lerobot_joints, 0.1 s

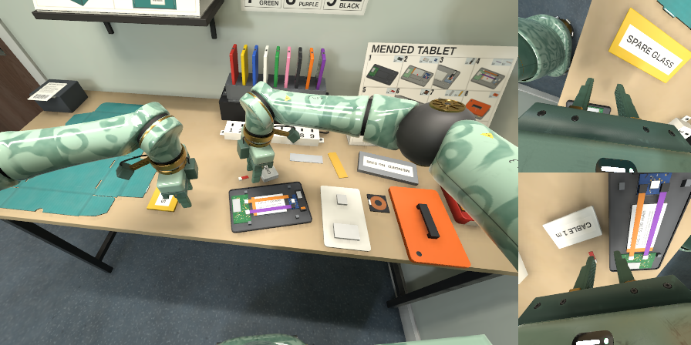R joints 86 11 -94 71 -121 91 108, 533 -18 57, -4 11 -99, -97 -26 1, 34. L joints 84 37 -91 104 -134 100 131, 465 149 71, 1 -1 -100, 100 6 1, 40. Torso joints 305. Base. Head -4 52. Camera 155 -6 535, 62 -5 -78, -7 -100 0
{"right_j1.pos": 86.4, "right_j2.pos": 11.2, "right_j3.pos": -93.9, "right_j4.pos": 70.9, "right_j5.pos": -121.0, "right_j6.pos": 90.5, "right_j7.pos": 108.3, "right_grip.pos": 31, "left_j1.pos": 84.3, "left_j2.pos": 36.9, "left_j3.pos": -91.2, "left_j4.pos": 104.4, "left_j5.pos": -134.4, "left_j6.pos": 99.7, "left_j7.pos": 131.3, "left_grip.pos": 36, "t1.pos": 305.4, "forward.pos": 0.0, "left.pos": 0.0, "turn_left.pos": 0.0, "pan.pos": -4.3, "tilt.pos": 51.5}

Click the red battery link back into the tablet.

{"right_j1.pos": 85.2, "right_j2.pos": 5.4, "right_j3.pos": -92.9, "right_j4.pos": 57.2, "right_j5.pos": -117.3, "right_j6.pos": 88.5, "right_j7.pos": 96.2, "right_grip.pos": 31, "left_j1.pos": 84.3, "left_j2.pos": 36.9, "left_j3.pos": -91.2, "left_j4.pos": 104.4, "left_j5.pos": -134.4, "left_j6.pos": 99.7, "left_j7.pos": 131.3, "left_grip.pos": 36, "t1.pos": 305.4, "forward.pos": 0.0, "left.pos": 0.0, "turn_left.pos": 0.0, "pan.pos": -4.2, "tilt.pos": 51.5}
